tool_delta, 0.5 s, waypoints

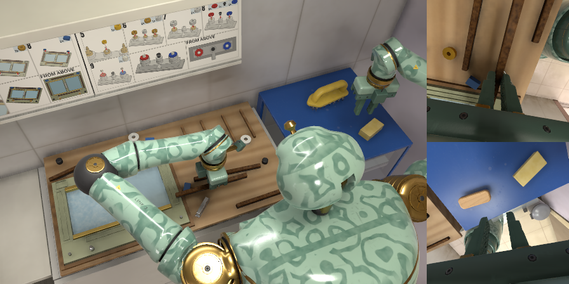R 452 878 765, 0 100 0, 99 0 11, 28. L 6 995 582, -2 100 4, 32 4 -95, 11. Base. Camera 1938, 1 81 59, 100 -1 0

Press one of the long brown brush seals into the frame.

R500500500500500500500 L299519501506497497489 B500500500
